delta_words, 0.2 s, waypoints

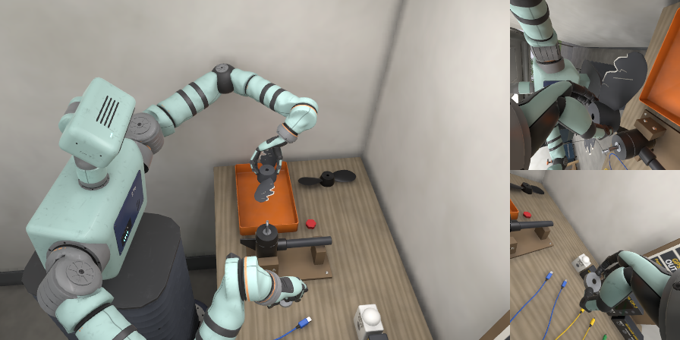R 65 826 402, 0 100 0, 95 0 31, 16, tips 15 19 91, 15 58 92, 6 38 53. L 33 858 832, -3 88 -48, 100 0 -8, 46, tips 13 -9 105, 18 -68 105, 3 -68 105. Base. Camera 1139, 0 72 70, 100 0 0

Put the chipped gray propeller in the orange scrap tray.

R right 0 tipaway 0 close 16t501512496i502489495m500500501 L left 1 down 18 away 47 cw 3 close 15t501477496i500516498m500510498 B500500500
